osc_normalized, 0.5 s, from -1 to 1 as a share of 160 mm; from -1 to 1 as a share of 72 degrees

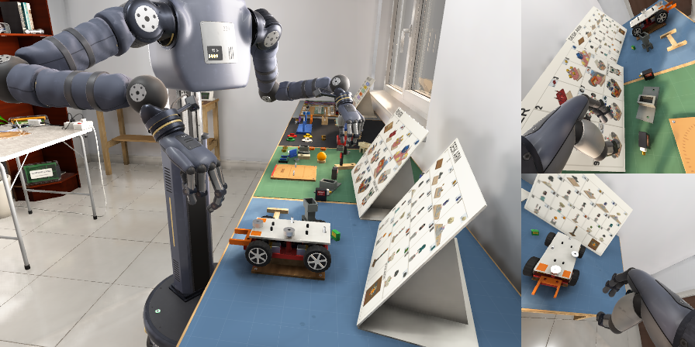R 470 -331 942, 0 0 -100, 97 26 0, 36, tips 15 21 124, 24 72 125, 6 72 125, -10 40 66, -21 40 59. L 308 420 896, 0 0 -100, -89 46 0, 39, tips 14 -20 124, 24 -74 126, 7 -73 125, -10 -40 66, -21 -39 60. Base. Camera 996 -686 1216, -68 66 -33, 70 72 0

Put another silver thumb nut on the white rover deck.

[0.000, 0.000, 0.000, 0.000, 0.000, 0.000, 0.26, 0.000, 0.000, 0.000, 0.000, 0.000, 0.000, 0.000, 0.000, 0.000, 0.000, 0.000, 0.000, 0.000, 0.000, 0.000, -0.363, 0.646, 0.010, 0.002, 0.000, 0.158, 0.19, 0.000, 0.000, 0.000, 0.000, 0.000, 0.000, 0.000, 0.000, 0.000, 0.000, 0.000, 0.000, 0.000, 0.000, 0.000, 0.000, 0.000, 0.000]
